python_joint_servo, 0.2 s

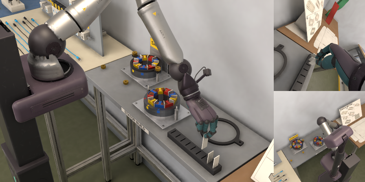R joints 3 65 -43 103 -2 3 73, 424 -377 989, 1 -7 -100, 2 -100 7, 0, tips 15 40 124, 24 54 126, 7 54 125, -10 41 57, -21 40 52. Torso joints 882. Base. Camera -268 -969 1806, 46 67 -58, 81 -58 -2
arm.servo_j([0.047, 1.128, -0.748, 1.791, -0.040, 0.061, 1.266])
arm.gripper.move(0.000)
arm.move_thumb(0.015, 0.040, 0.124)
arm.move_index(0.024, 0.054, 0.126)
arm.move_middle(0.007, 0.054, 0.125)
arm.move_ring(-0.010, 0.041, 0.057)
arm.move_little(-0.021, 0.040, 0.052)
torso.move(0.882)
base.move(0.000, 0.000, 0.000)

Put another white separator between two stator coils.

arm.servo_j([-0.080, 1.039, -0.779, 1.887, -0.054, 0.056, 1.242])
arm.move_thumb(0.016, 0.053, 0.120)
arm.move_index(0.023, 0.048, 0.124)
arm.move_middle(0.006, 0.048, 0.123)
arm.move_ring(-0.011, 0.042, 0.056)
